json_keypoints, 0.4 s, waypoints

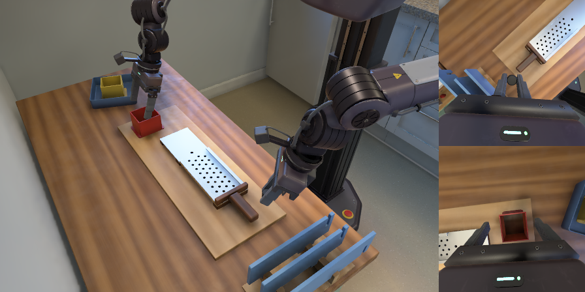R 587 -265 107, 34 -3 -94, -7 -100 0, 100. L 550 260 165, 24 -29 -93, -76 -64 0, 21. Base. Camera 902 566 718, -44 -59 -67, -80 60 0
{"right": {"points": [546.0, -261.7, 220.1, 591.3, -205.2, 107.2, 582.7, -324.4, 107.4]}, "left": {"points": [520.8, 294.8, 276.4, 534.5, 247.4, 165.1, 565.5, 273.6, 165.2]}, "base": [0.0, 0.0, 0.000]}

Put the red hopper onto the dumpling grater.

{"right": {"points": [536.6, -266.8, 186.7, 579.9, -208.9, 73.7, 575.0, -328.4, 74.0]}, "left": {"points": [520.9, 295.1, 276.3, 542.3, 254.1, 165.1, 557.9, 267.3, 165.1]}, "base": [0.0, -0.1, 0.000]}
